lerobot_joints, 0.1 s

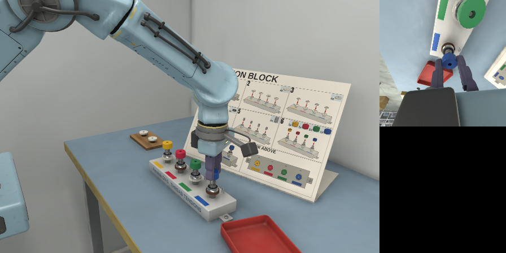R joints 55 48 35 90 -49 62 -143, 536 -313 96, 0 0 -100, 89 46 0, 25. Torso joints 518. Camera 161 -805 427, 51 79 -34, 84 -54 0
{"j1.pos": 54.9, "j2.pos": 48.1, "j3.pos": 35.3, "j4.pos": 89.5, "j5.pos": -49.1, "j6.pos": 62.2, "j7.pos": -143.1, "grip.pos": 35, "t1.pos": 518.0}

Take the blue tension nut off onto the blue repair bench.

{"j1.pos": 55.0, "j2.pos": 47.9, "j3.pos": 35.4, "j4.pos": 89.3, "j5.pos": -48.9, "j6.pos": 62.6, "j7.pos": -143.7, "grip.pos": 0, "t1.pos": 518.0}
